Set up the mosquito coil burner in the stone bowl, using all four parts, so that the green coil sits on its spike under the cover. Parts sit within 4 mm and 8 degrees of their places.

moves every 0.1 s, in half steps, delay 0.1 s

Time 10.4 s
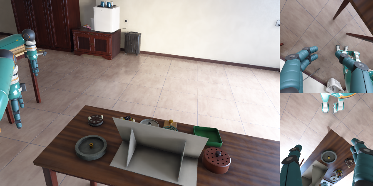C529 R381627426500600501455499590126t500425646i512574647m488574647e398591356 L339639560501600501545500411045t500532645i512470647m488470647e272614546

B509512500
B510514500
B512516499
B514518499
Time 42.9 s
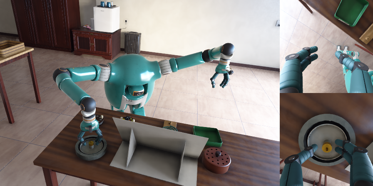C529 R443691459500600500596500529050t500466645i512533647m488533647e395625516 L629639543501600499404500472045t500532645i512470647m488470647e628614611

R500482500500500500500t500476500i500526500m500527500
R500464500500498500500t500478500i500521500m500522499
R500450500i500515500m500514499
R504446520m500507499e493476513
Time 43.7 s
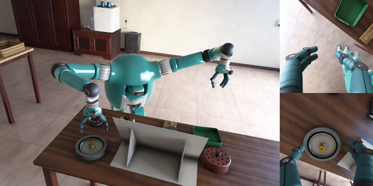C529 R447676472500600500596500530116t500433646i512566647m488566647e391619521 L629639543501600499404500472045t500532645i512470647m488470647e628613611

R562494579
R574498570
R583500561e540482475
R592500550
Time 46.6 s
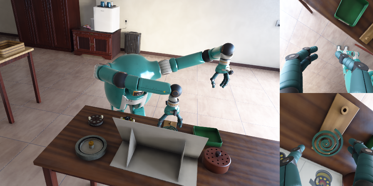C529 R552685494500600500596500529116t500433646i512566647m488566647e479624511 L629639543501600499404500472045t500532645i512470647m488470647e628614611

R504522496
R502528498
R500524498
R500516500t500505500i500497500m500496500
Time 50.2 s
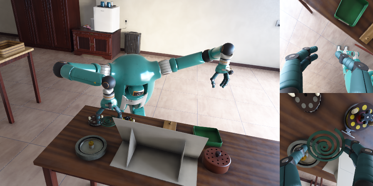C529 R461675487501600500596499529095t500441646i512554647m488553646e395616519 L629639543500600499404500472045t500532645i512470647m488470647e628614611

R426504420
R441506409
R457512408
R476522428
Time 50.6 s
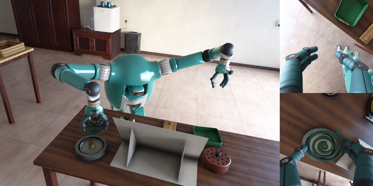C529 R446676469501600500596499529095t500441646i512554647m488553646e391619520 L629639543501600499404500472045t500532645i512470647m488470647e628614611

R488532451e520510482
R496532478e511504491
R500526494
R502514500
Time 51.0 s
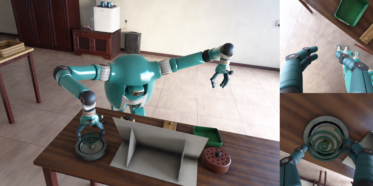C529 R444683460500600500596500529095t500441646i512554647m488553646e396622516 L629639543501600499404500472045t500532645i512470647m488470647e628614611

R502506500
hold
hold
hold
R504502500498500502500
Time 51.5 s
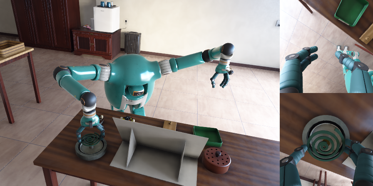C529 R444684459500600500596500529095t500441646i512554647m488553646e396622516 L629639543501600499404500472045t500532645i512470647m488470647e628614611

R508506501
R506510500
R502514500
R500516500
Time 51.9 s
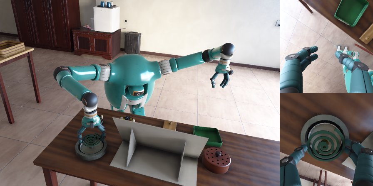C529 R445685460499600499596501529095t500441646i512554647m488553646e396622516 L629639543501600499404500472045t500532645i512470647m488470647e628614611

R500516500
R500514500
R500512500
hold
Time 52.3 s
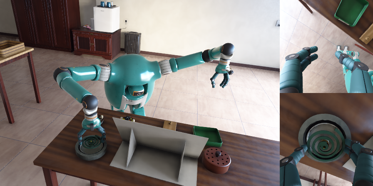C529 R445689459499600499596501529095t500441646i512554647m488553646e396624515 L629639543501600499404500472045t500532645i512470647m488470647e628614611

hold
hold
Rt500503500i500498500m500498500
R500500500500498500500t500501500i500500501m500500501
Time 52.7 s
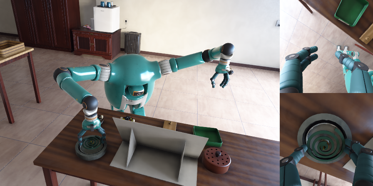C529 R445689459499600499596501529095t500441646i512554647m488553646e396624515 L629639543501600499404500472045t500532645i512470647m488470647e628614611

Rt500498500i500502500m500502500
Rt500497500i500503500m500503500
Rt500496500i500504500m500504500
Rt500493500i500508500m500510500
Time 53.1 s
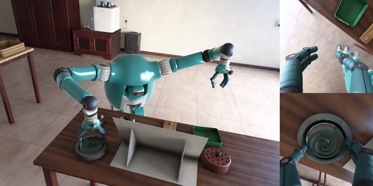C529 R445689459499600499595501530099t500439645i512555647m488555647e396624515 L629639543501600499404500472045t500532645i512470647m488470647e628614611

Ri500510500m500511500
hold
hold
L502500500
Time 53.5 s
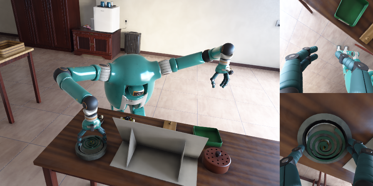C529 R445689459499600499595501530117t500432645i512566647m488566647e396624515 L629639543501600499404500472045t500532645i512470647m488470647e628614611

R500492500 L508506505
R500482500 L519514510
R500468500 L539524519
R500456500 L556532527
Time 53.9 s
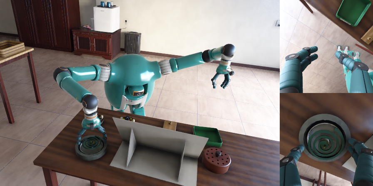C529 R445687460499600499595501530118t500432645i512566647m488566647e396623516 L633641545501600499404500472045t500532645i512470647m488470647e628615612

R502448498 L569538534
R500450498 L579540539
R500462500 L583538541
R500476500 L583532541
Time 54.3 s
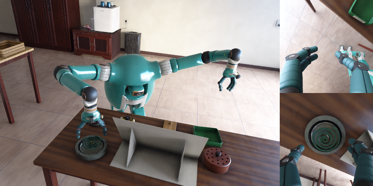C529 R445676459499600499595501530118t500432645i512566647m488566647e396621516 L649650552500600500404500472045t500532645i512470647m488470647e630619619

L585526541
R500498500 L587520541
R500500500 L581514539
L569508534
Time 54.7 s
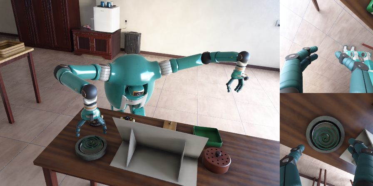C529 R445674459499600499595501530118t500432645i512566647m488566647e397620516 L668655562500600500404500472045t500532645i512470647m488470647e630621622

L548502524
L529500514
L513500507
hold
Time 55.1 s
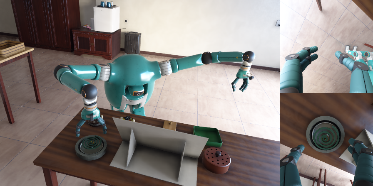C529 R445674459499600499595501530118t500432645i512566647m488566647e397620516 L677656567500600500404500472045t500532645i512470647m488470647e630621621

hold
hold
B500500497
B502500489
B504501477
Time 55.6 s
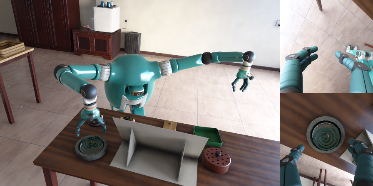C529 R444674460499600499596501530118t500432645i512566647m488566647e396620517 L677656565501600500404500472045t500532645i512470647m488470647e630621620

B506501464
B508502453
B510502443
B512502436
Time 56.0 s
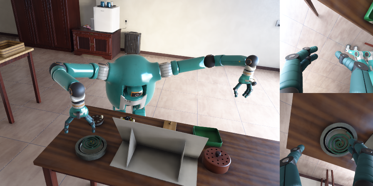C529 R427674464499600499598501518118t500432645i512566647m488566647e388620524 L670656541500600499401500484045t500532645i512470647m488470647e631621604

B513502431
B513502427
B513502425
B513503425
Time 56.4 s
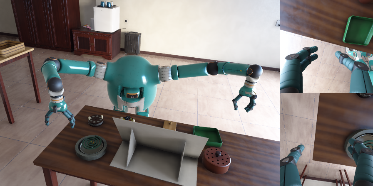C529 R397674476499600499600501496118t500432645i512566647m488566647e372620543 L652656498500600500400500506045t500532645i512470647m488470647e627621569

B513503429
B512502434
B511502440
B509502449
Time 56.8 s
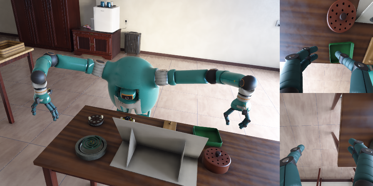C529 R371674494499600499597501475118t500432645i512566647m488566647e361620565 L625656461500600500404500527045t500532645i512470647m488470647e615621535

B507501459
B505501471
B503501483
L500500500
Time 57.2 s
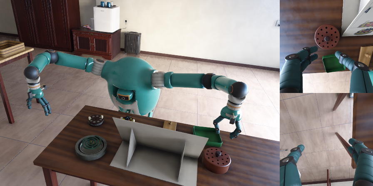C529 R359674506499600499593501464118t500432645i512566647m488566647e357620580 L607656444500600500408501538045t500532645i512470647m488470647e604621516

hold
hold
hold
hold
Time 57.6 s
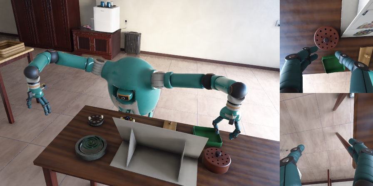C529 R359674506499600500593501464118t500432645i512566647m488566647e356620581 L606656444500600499408500538045t500532645i512470647m488470647e604621515

L500512498
L498526496
L497546494
L497564492
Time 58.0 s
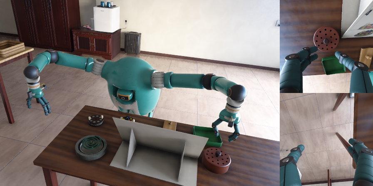C529 R359674506499600500593501464118t500432645i512566647m488566647e356620581 L606660443500600499408500538045t500532645i512470647m488470647e604622515

L499570492
L499564494
L498548496
L498530500
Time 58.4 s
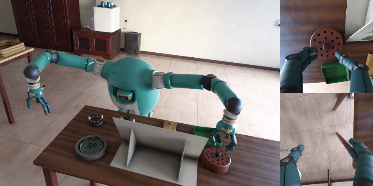C529 R359674506499600500593501464118t500432645i512566647m488566647e356620581 L606675441500600500408500538045t500532645i512470647m488470647e605623516

L500514500502500500500
L500504500
hold
hold
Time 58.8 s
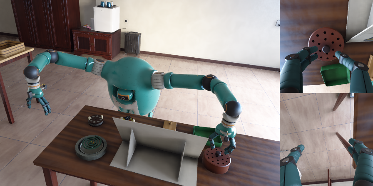C529 R358674506499600500593501464118t500432645i512566647m488566647e356620581 L605677441500600501408500538045t500532645i512470647m488470647e605624516

hold
L500508500498500500500
L498516500
L500524500
L500530500
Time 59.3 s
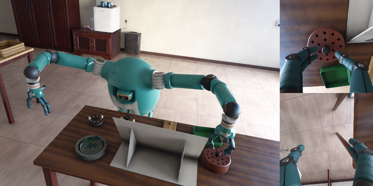C529 R358674506499600500593501464118t500432645i512566647m488566647e356620581 L605680441500600500408500538045t500532645i512470647m488470647e605624517

L500524500500500502500
L500514500t500496500i500504500m500504500
L500510500t500488500i500512500m500512500
L500506500i500512500m500512500
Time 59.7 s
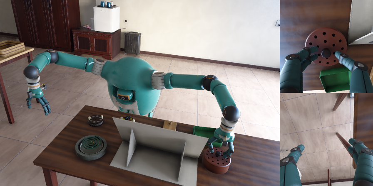C529 R359674506499600500593501464118t500432645i512566647m488566647e356620581 L605684441499600500408499538042t500530645i512471647m488471647e605624517

Lt500488500i500512500m500512500
Lt500498499i500503499m500503499
L500500500t500491497i500507498m500507498
Lt500485494i500511496m500512496
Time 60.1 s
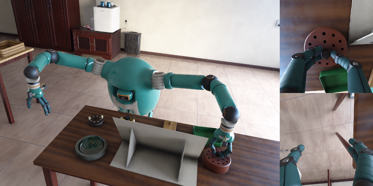C529 R358674506499600500593501464118t500432645i512566647m488566647e356620581 L605685441499600500408500538020t500520645i512482646m488482646e605624517

Lt500480491i500515494m500515494
Lt500482492
L500498500t500482492i500515494m500515494
L500488500
L500472500
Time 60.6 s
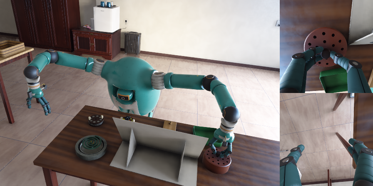C529 R359674506499600500593501464118t500432645i512566647m488566647e356620581 L605685441499600500408500538014t500516644i512485645m488484646e605624517

L498450502
L498428504
L493408509
L486402519500500498500
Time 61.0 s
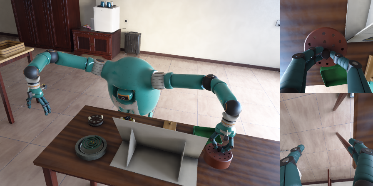C529 R359674506499600500593501464118t500432645i512566647m488566647e356620581 L605675442499600499408500538014t500516644i512485645m488484646e605623517

L477418534
L466444549
L457472559e523514534
L451492560
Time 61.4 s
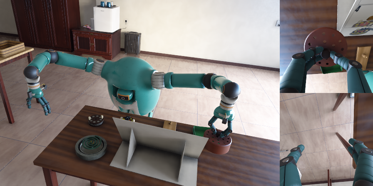C529 R358674506499600500593501464118t500432645i512566647m488566647e356620581 L600657449500600499408501538014t500516644i512485645m488484646e607622520

L443500555
L438500551
L432500545
L426500540
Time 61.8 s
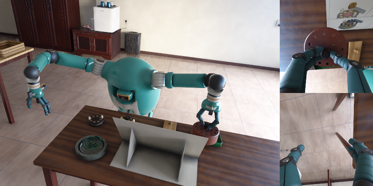C529 R359674506499600500593501464118t500432645i512566647m488566647e356620581 L588656461501600499408501538014t500516644i512485645m488484646e611626527

L417500535
L409500531
L401500528
L396498525500500500500
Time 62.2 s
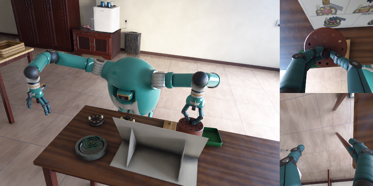C529 R359674506499600500593501464118t500432645i512566647m488566647e356620581 L570656469501600499408501538014t500516644i512485645m488484646e611625527

L396498523
L396500521
L394500523502500500500
L396498525e450470446
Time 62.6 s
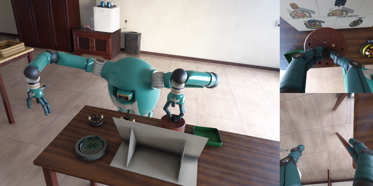C529 R359674506499600500593501464118t500432645i512566647m488566647e356620581 L546656475501600499408502538014t500516644i512485645m488484646e604620517

L397498528500500500500e446468449
L397498528e440466451
L397500530e432466452
L397498528
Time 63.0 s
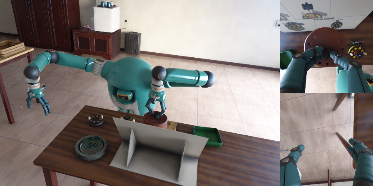C529 R359674506499600500593501464118t500432645i512566647m488566647e356620581 L523656481502600499408502538014t500516644i512485645m488484646e592613504

L400500524500500500500
L400498522
L405500514
L409500507e416478475
